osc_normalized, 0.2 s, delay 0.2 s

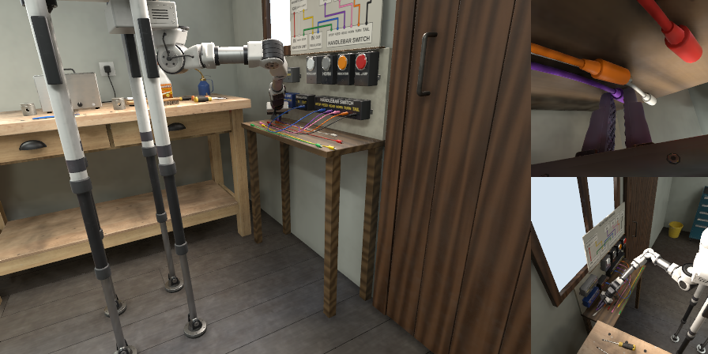R 825 221 778, 41 62 -67, -84 55 0, 10. Base. Camera -113 -1271 1061, 46 82 -33, 86 -50 -5

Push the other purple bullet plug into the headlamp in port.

[-0.049, -0.031, 0.155, -0.008, 0.006, 0.002, 1.00, 0.000, 0.000, 0.000]
